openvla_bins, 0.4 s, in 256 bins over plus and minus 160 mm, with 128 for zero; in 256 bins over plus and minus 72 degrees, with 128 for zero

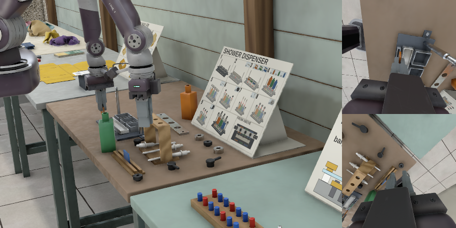R -68 19 1542, 7 96 27, -25 28 -93, 20. L -253 -26 2095, 8 96 28, 93 -17 33, 4. Base. Camera 615, -7 -96 -28

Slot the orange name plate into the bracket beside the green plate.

128 128 128 128 128 128 54 128 135 131 128 126 127 0 128 128 128
